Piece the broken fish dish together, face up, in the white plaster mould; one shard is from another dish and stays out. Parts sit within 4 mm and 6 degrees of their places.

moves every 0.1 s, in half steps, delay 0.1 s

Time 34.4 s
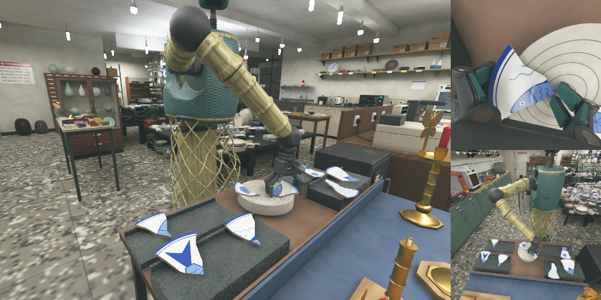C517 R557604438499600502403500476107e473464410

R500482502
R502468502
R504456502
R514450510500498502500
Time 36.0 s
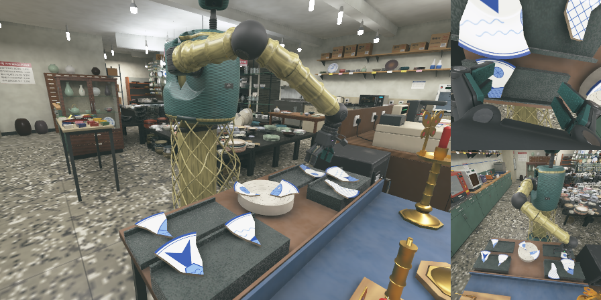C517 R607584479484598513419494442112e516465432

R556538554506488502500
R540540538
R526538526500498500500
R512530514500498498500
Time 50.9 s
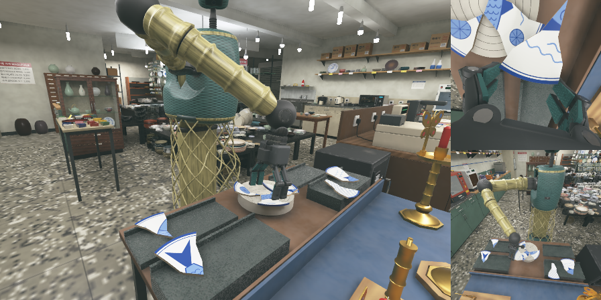C517 R533579395488599492557500418096e439453406

R536496518498436502500
R536498520498436500500
R538500520498436500500
R536500518498438500500
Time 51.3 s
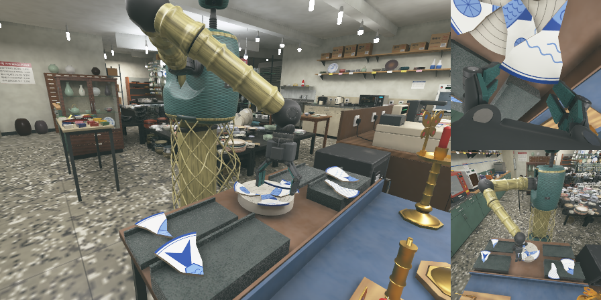C517 R541579399493599486589500455096e446451406

R536500518498438500500
R538500520496436500500e516504502
R536502520496436500500e516504502
R536504520498436500500e516502502
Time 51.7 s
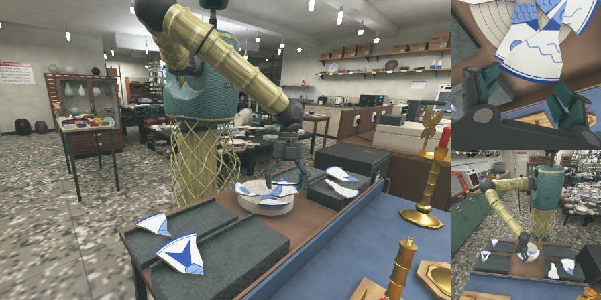C517 R549579403500598482600501503096e451451407

R536502520498436498500
R536506520498436498500
R536508520498436498500
R538512520498442498500
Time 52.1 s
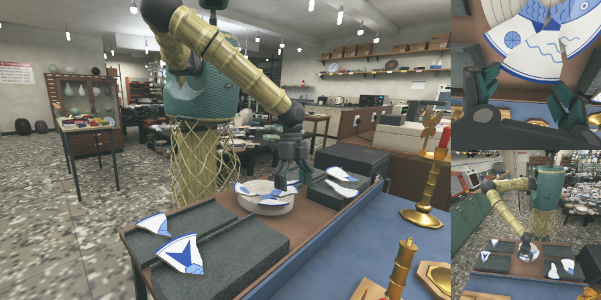C517 R557580407510598483586500550096e454452407

R540514520498450498500
R536518518500462498500
R528520514500476500500
R516520510500488500500
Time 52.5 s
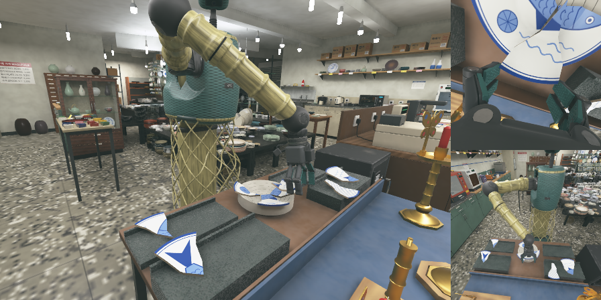C517 R565584411516598487564500577096e460454408

R508516506
R502508502
R500500500500500500500
hold
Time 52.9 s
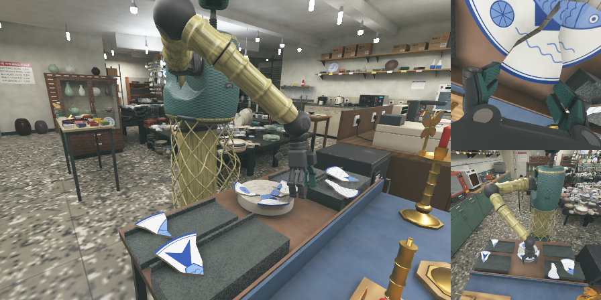C517 R567587412516598487561500579096e463456408

hold
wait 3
R502508502500498500500e498514498
R502518502e506516500
R500526500500498500500e508518500
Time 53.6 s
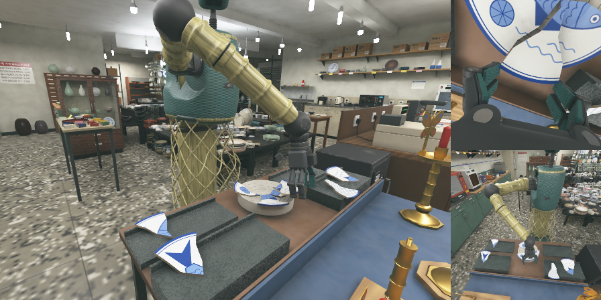C517 R567588412516598488561500579096e462457408

R502526500498496500500
R502520502
R500516502
R500512502
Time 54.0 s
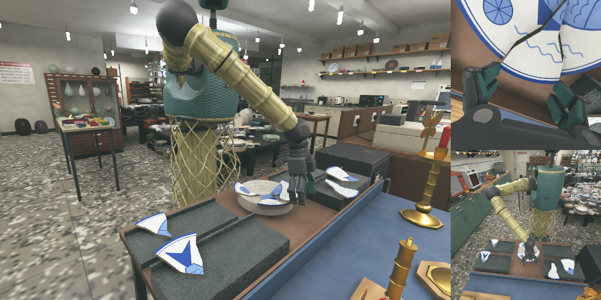C517 R567594412517598487559501581096e464460408

R500510500
R500506500
hold
hold
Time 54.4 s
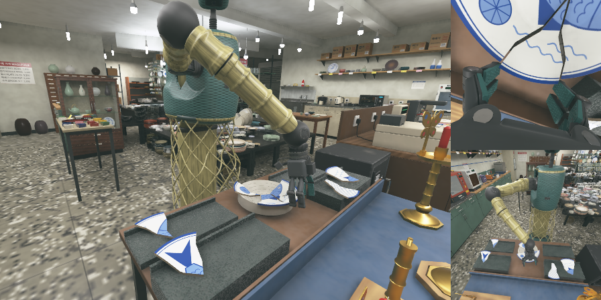C517 R567596412517598487559501581096e465462408

hold
hold
R500500500
hold
hold
R500500500500500500510
R500500500500500500509
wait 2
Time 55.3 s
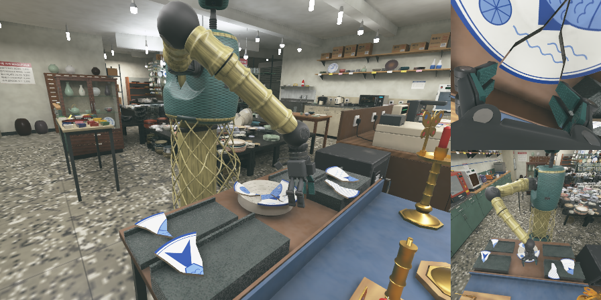C517 R567596412517598487559501580105e465462408

R500500502
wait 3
R506496496502500502500
R510492494
R512490494502502502500
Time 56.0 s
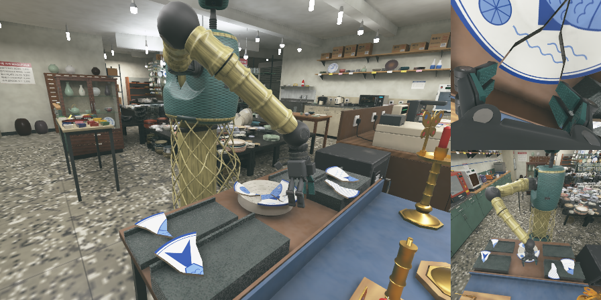C517 R567596411516598488559500580105e465462408

R510490494
R506494496
R502498498
hold
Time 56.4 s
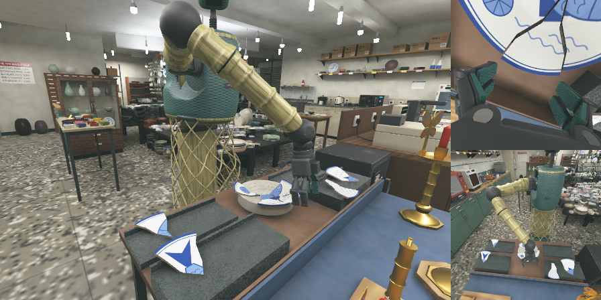C517 R570594410515598488560500580105e467461409

R500500500500500500463
R500500502
hold
hold
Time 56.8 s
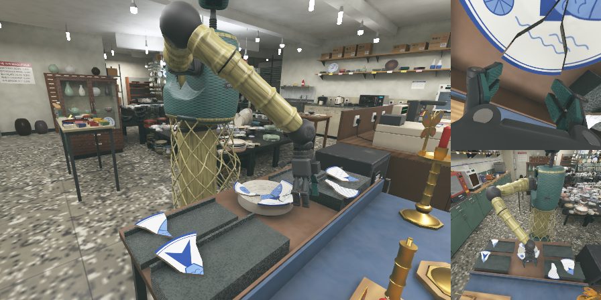C517 R570594410515598488560500580081e467461409

hold
R496500504
R492502508
R492502508
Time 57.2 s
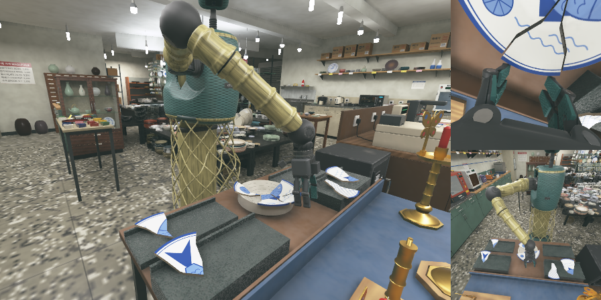C517 R569594410515598488560500580068e466461408

R494502506
hold
R500500502
hold
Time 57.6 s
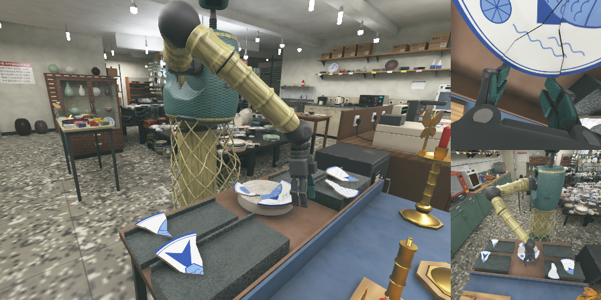C517 R568595411515598488560500580068e466461408

hold
R502492500
R506484496
R514474496
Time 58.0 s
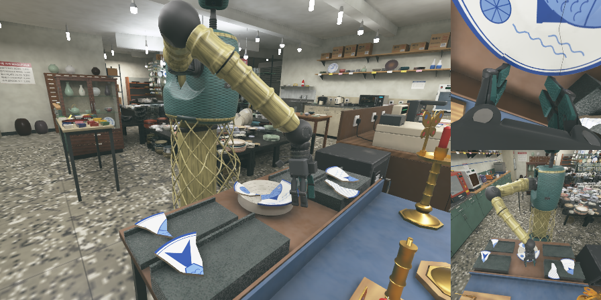C517 R568594411515598488560500580068e466461408

R518468500500498500500
R524468516496494498500
R530470534494488496500
R532476554488478492500e516484506
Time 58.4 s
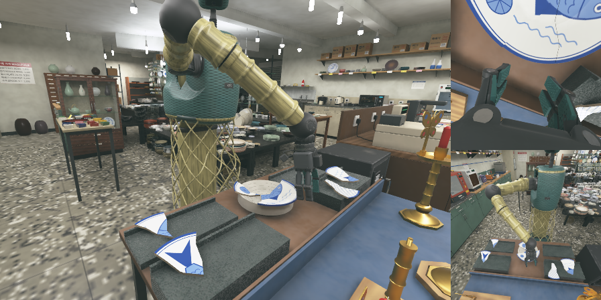C517 R572588412516598488558501581068e467457409

R535480566480466486500
R537484578472456482500
R537484586466450480491e526496508
R537490596460446482500e532516508
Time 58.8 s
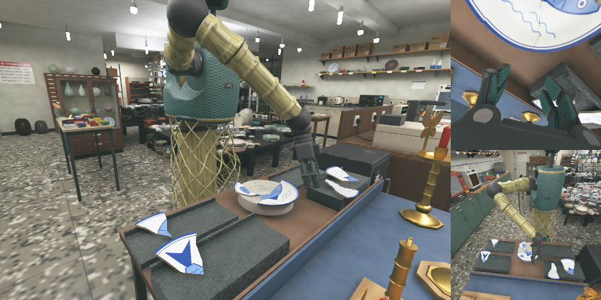C517 R580583426529593479537509592068e472453411

R539492598454446482478e540528510
R541494602448446482500e556534516
R543494608442446484485e576538525
R545496610438450487500e602530541
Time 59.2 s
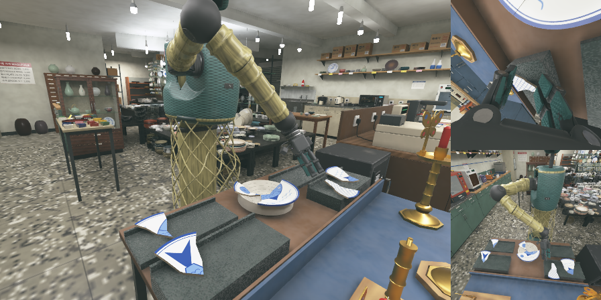C517 R588581447552579467500539592046e482458413

R545500608434454487491e620528557
R543504602436460489500e625530569
R539506590440468493500e621528577
R537508576450478494500e609522577
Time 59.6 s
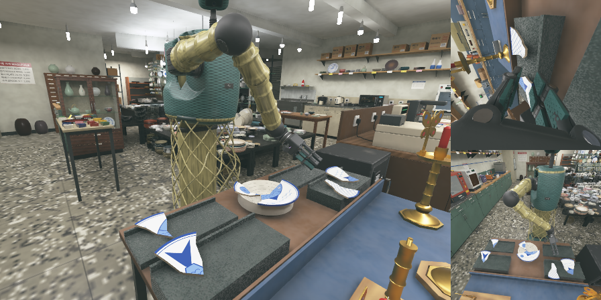C517 R598581471573554457478577560027e507464425

R537510568460486496500
R536514554472490498500e569528559
R534518540484494498500
R526514520
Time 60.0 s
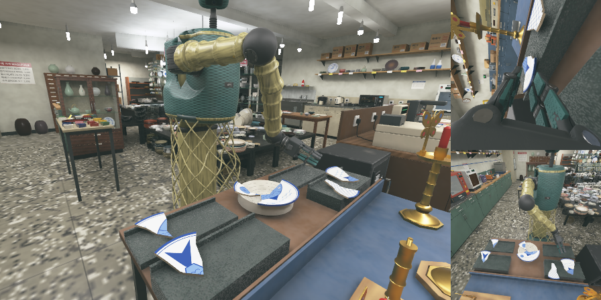C517 R606583486580537453474592529027e527470441

R516510506498500500500
R508508500
hold
R500500500
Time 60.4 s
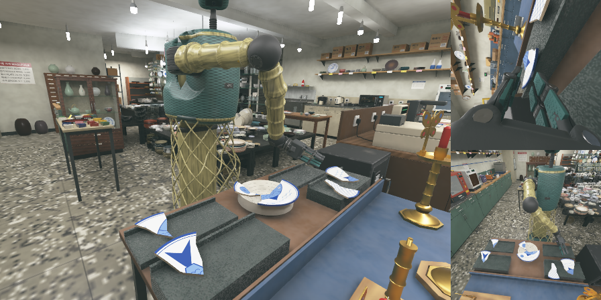C517 R610586488581535453474593526027e531473445

hold
hold
hold
hold
hold
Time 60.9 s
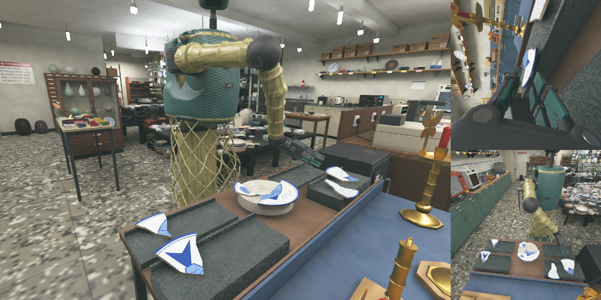C517 R610586488581536453474593526027e531472445

hold
R506504498
R512512494
R520522490498498498500
R528526486498496498500e504522506
